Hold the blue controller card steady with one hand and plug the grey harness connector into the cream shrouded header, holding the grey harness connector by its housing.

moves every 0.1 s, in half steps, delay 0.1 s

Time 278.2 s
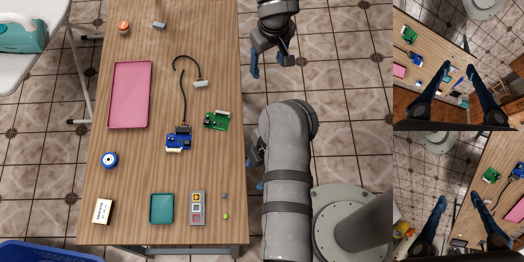C565 R528708393501600506405503470066e585658448 L516705317483598496550506414044e525641236

R453528520508600509500 L445528543519400526460e488540549
R454526518510600510500 L446528545522402526460
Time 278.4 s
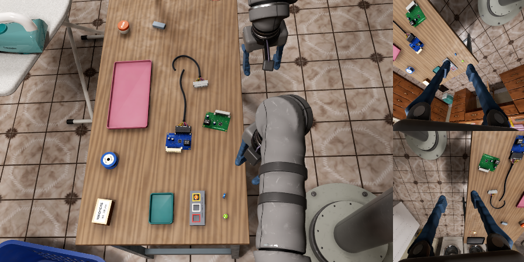C565 R524711395501600508400501498066e583660447 L511707321477597495572514432033e524644240

R454526518510600510500e477512484 L448528543526402528467
R454526518508600512500e477502484 L445528543529402528500e494522549
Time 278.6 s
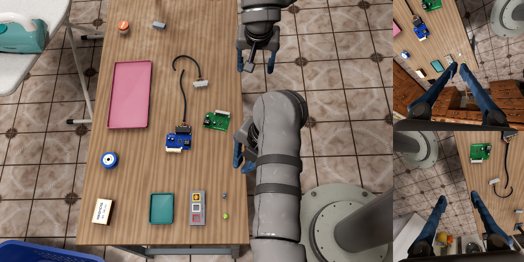C565 R520713396501599510404498527066e581662445 L506710324471596494587523456000e523648245

R454526521509600513500e478500485 L446528542532402528500e497506549
R453526520508600514500e478502482 L445528543534404528500e501488551
